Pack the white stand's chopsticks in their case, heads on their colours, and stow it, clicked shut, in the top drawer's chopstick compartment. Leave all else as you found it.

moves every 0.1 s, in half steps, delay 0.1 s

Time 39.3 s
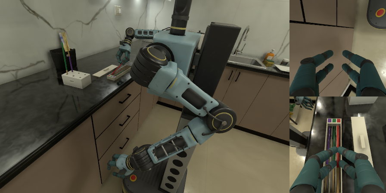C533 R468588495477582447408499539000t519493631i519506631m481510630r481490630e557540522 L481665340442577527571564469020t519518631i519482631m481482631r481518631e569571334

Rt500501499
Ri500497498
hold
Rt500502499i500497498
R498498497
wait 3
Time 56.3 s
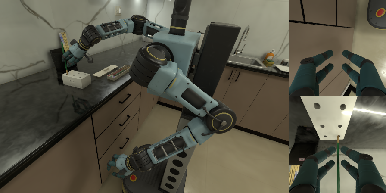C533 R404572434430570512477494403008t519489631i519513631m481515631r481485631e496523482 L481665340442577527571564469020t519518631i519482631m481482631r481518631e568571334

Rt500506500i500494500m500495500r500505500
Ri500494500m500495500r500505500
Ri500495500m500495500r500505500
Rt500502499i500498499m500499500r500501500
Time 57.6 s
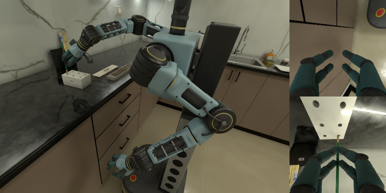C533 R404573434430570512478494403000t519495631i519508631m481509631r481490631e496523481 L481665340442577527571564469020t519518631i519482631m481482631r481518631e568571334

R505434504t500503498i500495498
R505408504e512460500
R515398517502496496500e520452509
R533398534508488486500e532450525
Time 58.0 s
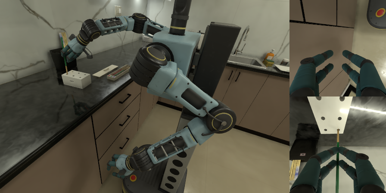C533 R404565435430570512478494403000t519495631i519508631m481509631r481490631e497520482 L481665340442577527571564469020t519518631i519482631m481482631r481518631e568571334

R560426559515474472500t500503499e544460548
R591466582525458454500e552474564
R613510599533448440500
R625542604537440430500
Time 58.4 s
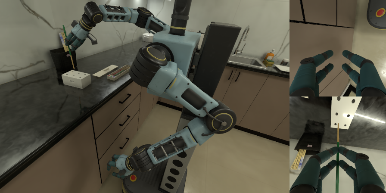C533 R411552442437577510488503401000t519495631i519508631m481509631r481490631e503513488 L481665340442577527571564469020t519518631i519482631m481482631r481518631e568571334

R628562600539436426500i500496498
R626576594540436424500t500503499
R624584590541434423500e524514532
R621588590541434423500
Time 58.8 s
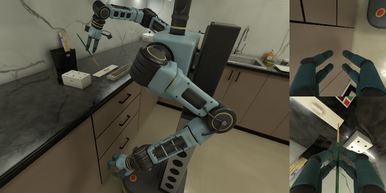C533 R429558456462592510521519404000t519495631i519508631m481509631r481490631e510515498 L481665340442577527571564469020t519518631i519482631m481482631r481518631e568571334

R620588588541434423500t500502498i500496498
R619588586541436423500
R613586580541438425500
R605584574538442429500t500502499e500520507
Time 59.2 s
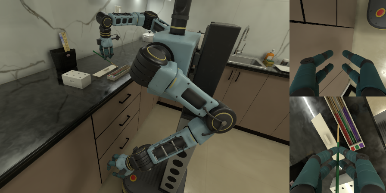C533 R448572471495597524561522424000t519495631i519508631m481509631r481490631e513517502 L481665340442577527571564469020t519518631i519482631m481482631r481518631e568571334

R590572562533450440500e498516504
R572558547526460451500e493508497
R551538532518472465500e495500496
R529522517
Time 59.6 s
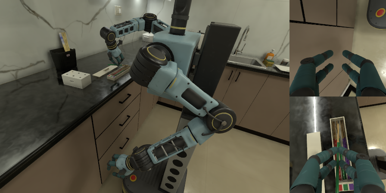C533 R466586484520586547588506453000t519494630i519507631m481509631r481490631e514520503 L481665340442577527571564469020t519518631i519482631m481482631r481518631e568571334

hold
hold
hold
hold
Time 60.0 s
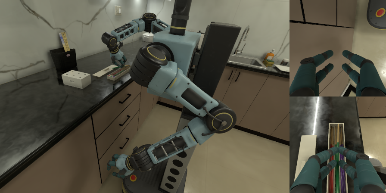C533 R470589486524582552591500459000t519494630i519507631m481509631r481490631e513520503 L481665340442577527571564469020t519518631i519482631m481482631r481518631e568571334

R501512502503496501500
R503524505504494500500i500497498
R504534507
R506534506503496501500
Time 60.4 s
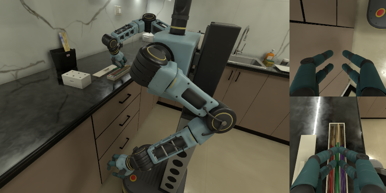C533 R470591487523581554592500461000t519494630i519508630m481509631r481490631e513521503 L481665340442577527571564469020t519518631i519482631m481482631r481518631e568571334

R505524504
hold
hold
R502500499
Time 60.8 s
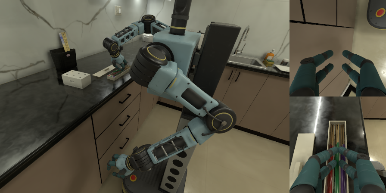C533 R470595488522580555593501462000t519495630i519508630m481509631r481490631e512523503 L481665340442577527571564469020t519518631i519482631m481482631r481518631e568571334

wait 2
Rt500500499i500499499m500497498r500503498
Rt500491501i500508501m500504500r500496500
Rt500481501i500517501m500513500r500488500
Rt500479501i500519501m500515500r500486500
Rt500486500i500514500r500488500
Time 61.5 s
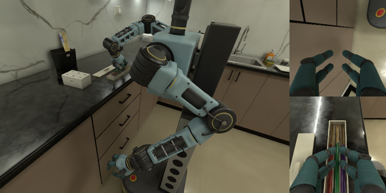C533 R470595488522581555593501462011t519487631i519514631m481513631r481487631e512523503 L481665340442577527571564469020t519518631i519482631m481482631r481518631e568571334

Rt500494500i500507500m500507500
Rt500499500i500502500
Rt500501500m500503501
R502486499i500499500m500503501
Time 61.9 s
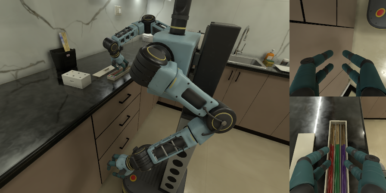C533 R470595488522581555593501462037t519473631i519527631m481523631r481476631e512523503 L481665340442577527571564469020t519518631i519482631m481482631r481518631e568571334

R502464499m500503501
R502444499m500502500
R502436499t500501500i500499500m500500499e516460499
R502444499m500499500e511462495
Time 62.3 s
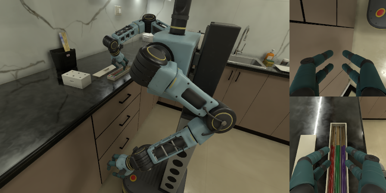C533 R470592488522581555593501462036t519474631i519526631m481526632r481475631e513521503 L481665340442577527571564469020t519518631i519482631m481482631r481518631e568571334

Rm500499500e507468493
R502482499
hold
hold
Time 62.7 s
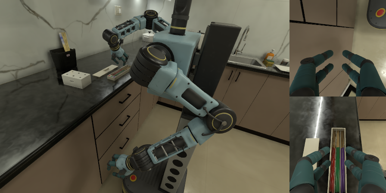C533 R470584488522581555593501462035t519475631i519525631m481525631r481475631e515516503 L481665340442577527571564469020t519518631i519482631m481482631r481518631e568571334

hold
R480500503487500506500t500501500m500499500r500501500
R458500505474500511500t500504499i500494499m500494499r500506499
R426502510455500518500t500503500i500497500m500497500r500503500
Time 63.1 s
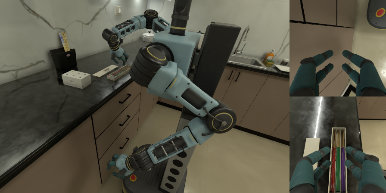C533 R469583488521582553592501462034t519475631i519525631m481525631r481475631e515516503 L481665340442577527571564469020t519518631i519482631m481482631r481518631e568571334

R401504514439500523500t500504499i500495499m500495499r500505499
R386510517431500529500t500499500i500501500m500500501r500499500
R384516518429500530500t500500501i500500501m500501500r500499500
R406526516441500527500t500499500i500501500
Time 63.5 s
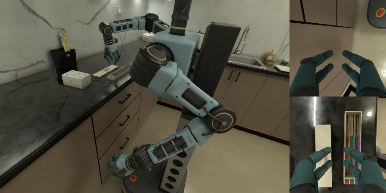C533 R453585489511597523592499462027t519478631i519522631m481521631r481479631e517520506 L481665340442577527571564469020t519518631i519482631m481482631r481518631e568571334

R434530511459500521500
R463524504476500515500
R482514502
hold
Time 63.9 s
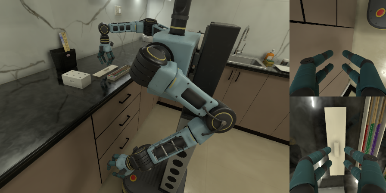C533 R442589490501600501592499462028t519478631i519522631m481522631r481478631e516527507 L481665340442577527571564469020t519518631i519482631m481482631r481518631e568571334

hold
R502500499500500500500
Re499494498
hold
hold
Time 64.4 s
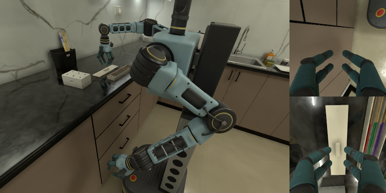C533 R442590490500600500592500462028t519478631i519522631m481522631r481478631e516528507 L481665340442577527571564469020t519518631i519482631m481482631r481518631e568571334

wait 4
R501498497
hold
hold
R501498497
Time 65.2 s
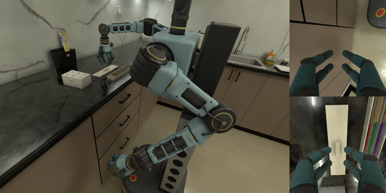C533 R442590490500600500592500462028t519478631i519522631m481522631r481478631e516527507 L481665340442577527571564469020t519518631i519482631m481482631r481518631e568571334

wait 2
R503518498
R503538498500498500500
R503556498
R502556499
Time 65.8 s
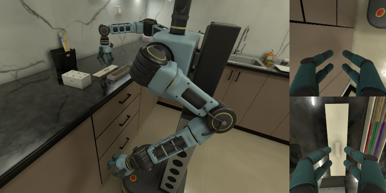C533 R442592490500600500592500462028t519478631i519522631m481522631r481478631e516528507 L481665340442577527571564469020t519518631i519482631m481482631r481518631e568571334

R502540499
R502522499
hold
hold
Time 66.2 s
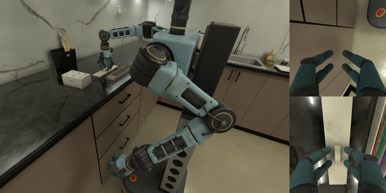C533 R442600490500600500593500463028t519478631i519522631m481522631r481478631e515532507 L481665340442577527571564469020t519518631i519482631m481482631r481518631e568571334

hold
Rt500504500i500496500m500495500r500504500
hold
hold
Rt500504500i500496500m500495500r500504500
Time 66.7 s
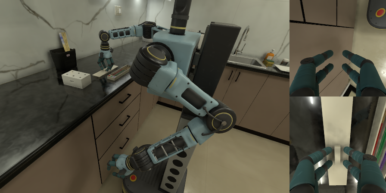C533 R442600490500600500593500462024t519480631i519520631m481519631r481480631e515532507 L481665340442577527571564469020t519518631i519482631m481482631r481518631e568571334

Ri500496500m500495500r500504500
Rt500504500r500504500
Rt500504500i500496500m500495500r500504500
Ri500496500m500495500r500504500
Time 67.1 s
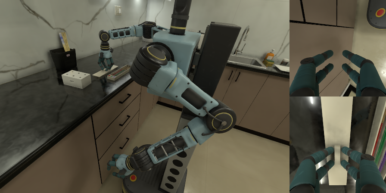C533 R442600490500600500593500463016t519484631i519516631m481515631r481484631e515532507 L481665340442577527571564469020t519518631i519482631m481482631r481518631e568571334

Rt500499500m500501500r500504500
Rt500499500i500501500m500498499r500501500
Rt500509496i500487494m500485493r500514494
Rt500519492i500474486m500471485r500527486
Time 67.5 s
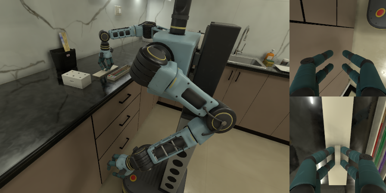C533 R442600490500600500593500463013t519485631i519514631m481514631r481486631e515532507 L481665340442577527571564469020t519518631i519482631m481482631r481518631e568571334

R502496499t500524487i500466478m500464476r500535477
R502478499t500522488i500467479m500465477
R506456499m500466477e506476501
R520430497t500521489
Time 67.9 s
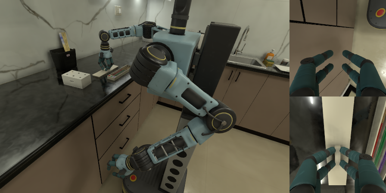C533 R442599490500600500593500463007t519488629i519512630m481511631r481488630e515532507 L481665340442577527571564469020t519518631i519482631m481482631r481518631e568571334

R543416497
R583432498500502500500
R619460499500504500500
R634492499e613494553
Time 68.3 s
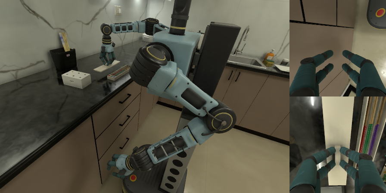C533 R447588490500600500593500462007t519488630i519512630m481511631r481488630e521526510 L481665340442577527571564469020t519518631i519482631m481482631r481518631e568571334

R628512498500504500500
R598526496
R567532494501502497500
R537526496
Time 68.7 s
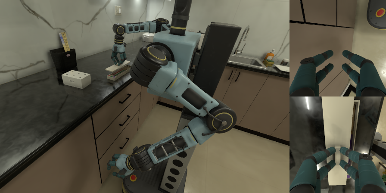C533 R467589490499600500592501460007t519488630i519512630m481511630r481488630e538526518 L481665340442577527571564469020t519518631i519482631m481482631r481518631e568571334

R517516497
hold
hold
hold
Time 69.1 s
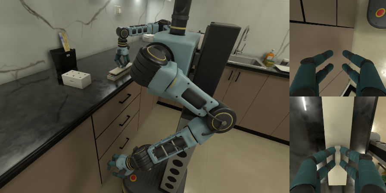C533 R471592490500600500592500460007t519488630i519512630m481511631r481488630e541528519 L481665340442577527571564469020t519518631i519482631m481482631r481518631e568571334

R501506497499500498500
R500514496499498498500
R500518496
R499518498
hold
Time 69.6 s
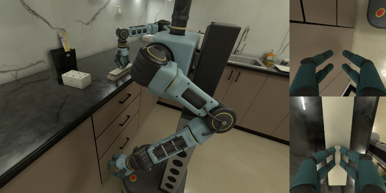C533 R471594489501600500592499460007t519488630i519512630m481511631r481488630e540528519 L481665340442577527571564469020t519518631i519482631m481482631r481518631e568571334

hold
R501500497
hold
hold
hold
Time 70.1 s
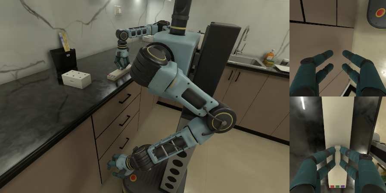C533 R471596489501600500592499461007t519488630i519512630m481511630r481488630e540529519 L481665340442577527571564469020t519518631i519482631m481482631r481518631e568571334

hold
R502504499
R502508499
R502512499
R502516499
R502520499
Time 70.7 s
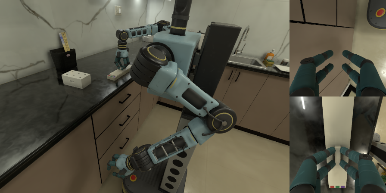C533 R471596489500600500592500461007t519488630i519512630m481511630r481488630e540529519 L481665340442577527571564469020t519518631i519482631m481482631r481518631e568571334

R502524499
R501528497
R501532497499500498500
hold
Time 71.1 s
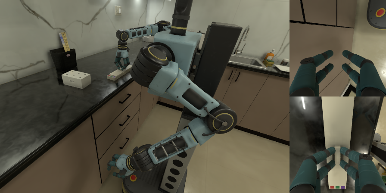C533 R471596489500600500592500461007t519488629i519512630m481511630r481488630e540529519 L481665340442577527570564469020t519518631i519482631m481482631r481518631e568571334

hold
R497502499499500498500
hold
hold
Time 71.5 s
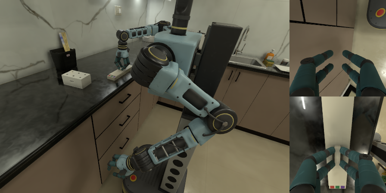C533 R471596489500600500592500461007t519488629i519511629m481511630r481487630e540530519 L481665340442577527570564469020t519518631i519482631m481482631r481518631e568571334

hold
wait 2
R501486497
R501468497
R501444497
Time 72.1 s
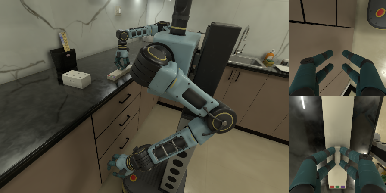C533 R471596489500600500592500461007t519488629i519512630m481511630r481487630e540530519 L481665340442577527571564469020t519518631i519482631m481482631r481518631e569571334

R502426496
R503426498
R503438498
R502460499
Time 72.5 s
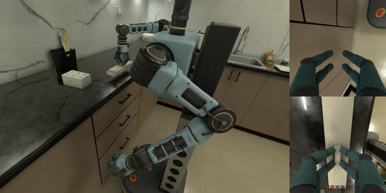C533 R471587489500600500592500461007t519488629i519512630m481511630r481487630e541527519 L481665340442577527571564469020t519518631i519482631m481482631r481518631e569571334

hold
hold
hold
R501496497
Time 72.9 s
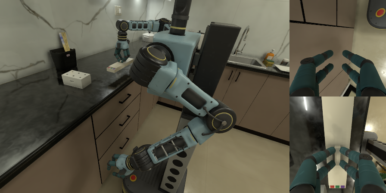C533 R471582489500600500592500461007t519488629i519512630m481511630r481487630e541526519 L481665340442577527571564469020t519518631i519482631m481482631r481518631e568571334

hold
B497499500
B489496499
B476492499
B463487499
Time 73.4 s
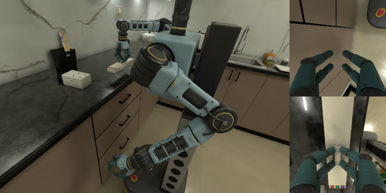C533 R473582489501600500592499460007t519488629i519512630m481511630r481487630e543526519 L483665340442577527571563469020t519518631i519482631m481482631r481518631e570571334

R511494498 B452483499
B445481498
B440480498
B438479498
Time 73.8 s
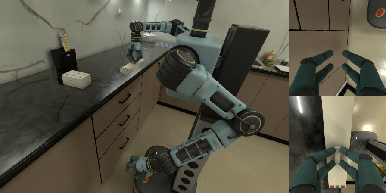C533 R496582488500600500592500460007t519488629i519512630m481511630r481487630e563526517 L505664339442577527570564469020t519518631i519482631m481482631r481518631e589570332

B439479499
B443480499
B450482498
B459486498
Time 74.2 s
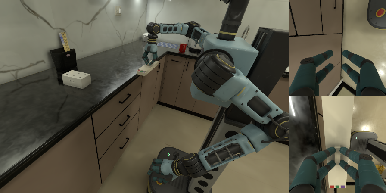C533 R523582486500600500592500460007t519488629i519512630m481511630r481487630e590526514 L531664336442577527570564469020t519518631i519482631m481482631r481518631e616571330

B471490499
B483494500
hold
hold
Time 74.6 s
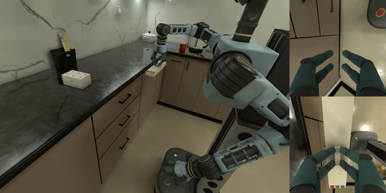C533 R535582485500600500591500459007t519488629i519512630m481511630r481487630e604526513 L543664336442577527570564468020t519518631i519482631m481482631r481518631e629571329

hold
hold
hold
hold
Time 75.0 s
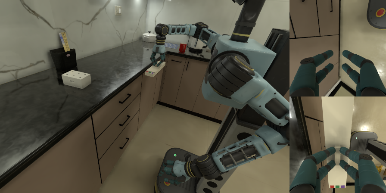C533 R533582485500600500591499459007t519488629i519512630m481511630r481487630e604526513 L542665336442577527570564468020t519518631i519482631m481482631r481518631e629571329

hold
hold
hold
hold
